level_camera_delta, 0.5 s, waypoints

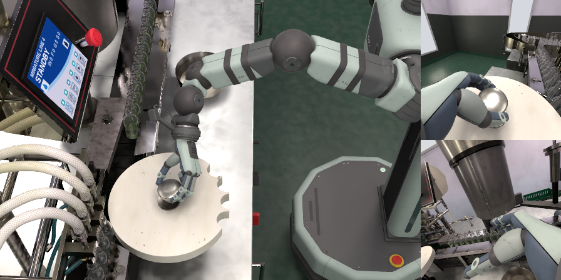R -9 988 1276, -30 36 -88, -95 2 32, 81, tips 13 -10 103, 18 89 104, 3 90 105, -11 90 102. L -119 1120 735, -58 65 -49, -64 1 77, 44, tips 12 -12 104, 20 -70 105, 5 -65 105, -8 -36 47. Camera 1358, -2 79 61, 100 2 0

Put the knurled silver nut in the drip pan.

R500500500 L507469550500501500482t504469492i498520497m500512497r500500500
